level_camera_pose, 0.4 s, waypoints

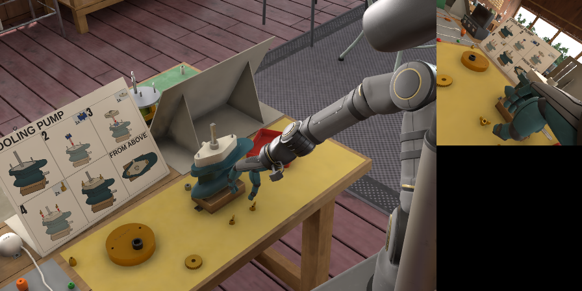R 0 908 1010, -19 98 -11, -86 -11 50, 32, tips 13 16 105, 18 60 106, 4 60 105. Base. Camera 1013, -4 60 80, 100 6 0
R500727503481598489414489550032t500500500i500500500m500500500 B500500500

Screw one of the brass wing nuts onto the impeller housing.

R495735502498600498404499527023t500504500i499499500m500499499
